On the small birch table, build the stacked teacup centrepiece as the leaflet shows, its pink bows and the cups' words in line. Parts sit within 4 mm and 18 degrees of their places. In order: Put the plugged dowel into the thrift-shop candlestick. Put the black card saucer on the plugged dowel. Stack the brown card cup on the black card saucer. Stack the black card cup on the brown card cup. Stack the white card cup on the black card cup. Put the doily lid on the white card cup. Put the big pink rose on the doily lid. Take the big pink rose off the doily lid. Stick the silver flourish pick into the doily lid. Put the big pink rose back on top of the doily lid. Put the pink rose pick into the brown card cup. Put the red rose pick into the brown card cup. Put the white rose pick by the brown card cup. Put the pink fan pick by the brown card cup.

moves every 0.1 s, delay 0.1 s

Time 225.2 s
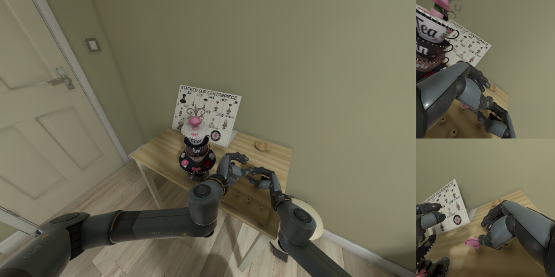C538 R545618339432535564566494575020t517529623i525565624m506565625r487540567e604601213 L535593331589534529528507404020t517471623i525435625m506434625r487460567e413598278 E494539

Re500501499
hold
hold
R499500501
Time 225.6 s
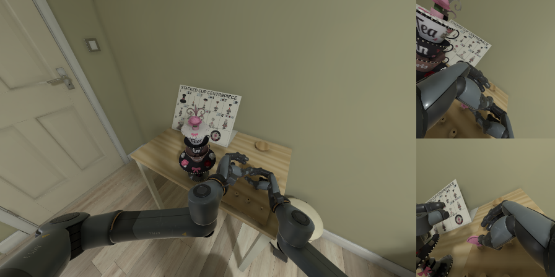C538 R544617338431534564566495575020t517529623i525565624m506565625r487540567e604601212 L535593331589534529528507404020t517471623i525435625m506434625r487460567e413598278 E494539

R495505505e492509503
R491510510501499500500e483518504
R487510512e479521506
R485509511e480519508
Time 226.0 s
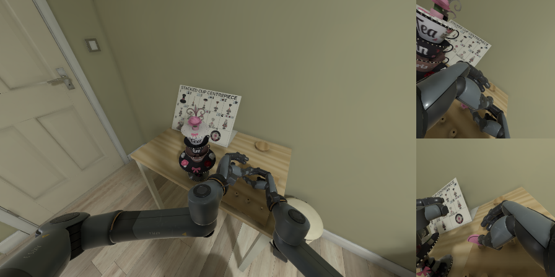C538 R541620341430534563566494575020t517529623i525565624m506565625r487540567e598608214 L535593331589534529528507404020t517471623i525435625m506434625r487460567e413598278 E494539

R488506508e486513508
R492503505
R496502502
hold
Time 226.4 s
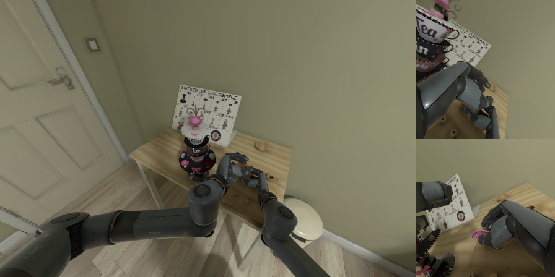C538 R536623344430534563565494575020t517529623i525565624m506565625r487540567e594612217 L535593331589534529528507404020t517471623i525435625m506434625r487460567e413598278 E494539

R500500500
Rt500502500i500498500m500497500
Rt500504500i500496500m500495500
Rt500504500m500495500
Rt500504500i500496500m500495500
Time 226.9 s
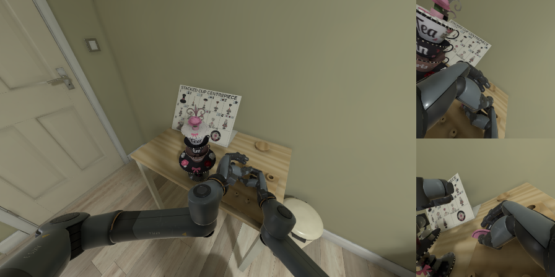C538 R536623345430534563566494575015t517531623i525563624m506562625r487540567e594612217 L535593331589534529528507404020t517471623i525435625m506434625r487460567e413598278 E494539

Rt500504500i500496500m500495500
Ri500496500m500495500
Rt500504500i500495500m500494500
Rt500504500i500495500m500494500
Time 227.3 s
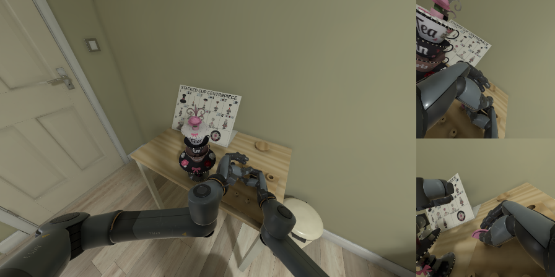C538 R536623345430534563566494575005t517535623i524558625m506556625r487540567e594612217 L535593331589534529528507404020t517471623i525435625m506434625r487460567e413598278 E494539

Rt500504500i500495500
Rt500501500i500499500m500498499
Rt500505498i500499499m500497498r500500499
R500500500t501509497i500498498m500496497r500500497
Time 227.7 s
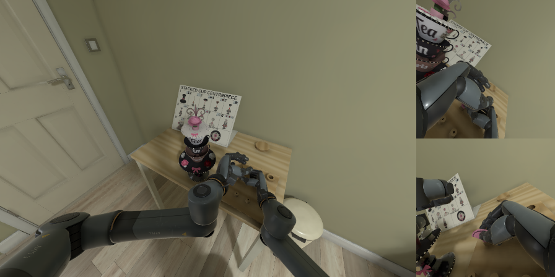C538 R536623345430534563566494575001t517537624i524554625m506553625r487540567e594612217 L535593331589534529528507404020t517471623i525435625m506434625r487460567e413598278 E494539

Rt501510496i500496498m500495497
Rt501509497r500500497
Rt501509497m500494497r500500497
Rr500500497
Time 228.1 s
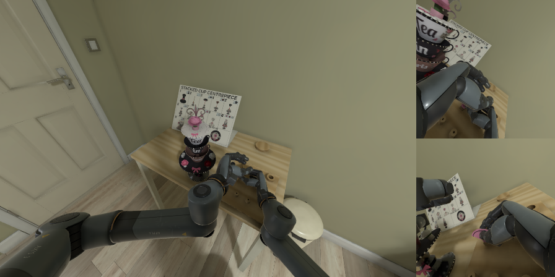C538 R536623345430534563565494575000t517538623i524554624m506553625r487540563e594612217 L535593331589534529528507404020t517471623i525435625m506434625r487460567e413598278 E494539

Rr500500497
R500499500
R500495500r500501497
R500489499
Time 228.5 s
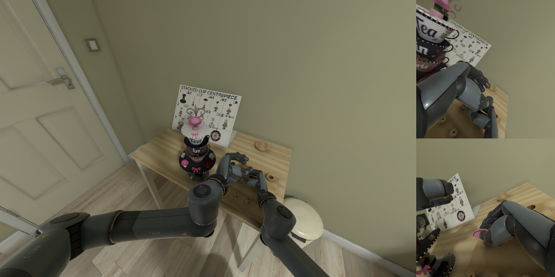C538 R536622345430534563566494575000t517538623i524554624m506553625r487540560e594611217 L535593331589534529528507404020t517471623i525435625m506434625r487460567e413598278 E494539

R502484498500498500500
R505482497500495500500r500501498
R510485496501490500500
R514488494501486500500
